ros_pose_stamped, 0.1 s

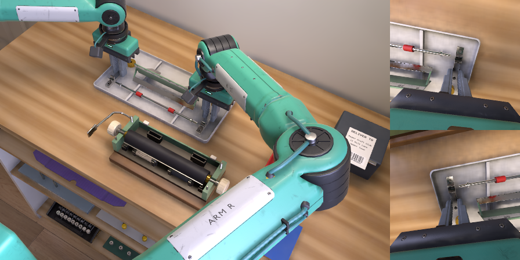R 677 -128 19, -1 0 -100, -1 100 0, 12. L 675 155 18, 0 0 -100, -1 100 0, 12. Base. Camera 102 -382 812, 52 27 -81, 51 -86 5
right_pose: {position: {x: 0.6767, y: -0.1280, z: 0.0187}, orientation: {x: 0.006, y: -1.000, z: 0.000, w: 0.004}}
right_gripper: {position: 0.0120}
left_pose: {position: {x: 0.6755, y: 0.1549, z: 0.0184}, orientation: {x: 0.005, y: -1.000, z: 0.001, w: 0.001}}
left_gripper: {position: 0.0120}
base: {forward: 0.0000, left: 0.0000, turn_left: 0.000}

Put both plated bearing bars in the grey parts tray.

right_pose: {position: {x: 0.6768, y: -0.1283, z: 0.0167}, orientation: {x: 0.006, y: -1.000, z: -0.001, w: 0.004}}
right_gripper: {position: 0.0002}
left_pose: {position: {x: 0.6754, y: 0.1543, z: 0.0174}, orientation: {x: 0.006, y: -1.000, z: 0.000, w: 0.001}}
left_gripper: {position: 0.0000}
base: {forward: 0.0001, left: -0.0001, turn_left: 0.000}
